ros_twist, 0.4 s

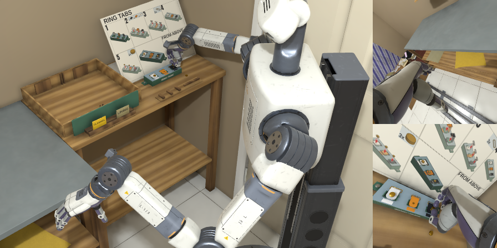R 319 -794 822, 0 0 -100, 49 -87 0, 1, tips 17 34 107, 19 55 109, 6 45 64, -10 43 57, -22 42 51. L 602 167 911, 0 0 -100, -100 0 0, 96, tips 15 12 123, 21 -106 124, 4 -106 125, -13 -107 122, -28 -104 102. Camera 375 1083 1978, -5 -78 -62, -100 5 2

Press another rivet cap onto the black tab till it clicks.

right_twist: {linear: {x: 0.000, y: 0.000, z: -0.006}, angular: {x: 0.00, y: 0.00, z: 0.00}}
right_gripper: {position: 0.000}
right_thumb: {thumb_x: 0.000, thumb_y: 0.000, thumb_z: 0.000}
right_index: {index_x: 0.000, index_y: 0.000, index_z: 0.000}
right_middle: {middle_x: 0.000, middle_y: 0.000, middle_z: 0.002}
right_ring: {ring_x: 0.000, ring_y: -0.001, ring_z: 0.003}
right_little: {little_x: -0.001, little_y: -0.001, little_z: 0.002}
left_twist: {linear: {x: 0.000, y: 0.000, z: 0.000}, angular: {x: 0.00, y: 0.00, z: 0.00}}
left_gripper: {position: 0.096}
left_thumb: {thumb_x: 0.000, thumb_y: 0.000, thumb_z: 0.000}
left_index: {index_x: 0.000, index_y: 0.000, index_z: 0.000}
left_middle: {middle_x: 0.000, middle_y: 0.000, middle_z: 0.000}
left_ring: {ring_x: 0.000, ring_y: 0.000, ring_z: 0.000}
left_little: {little_x: 0.000, little_y: 0.000, little_z: 0.000}
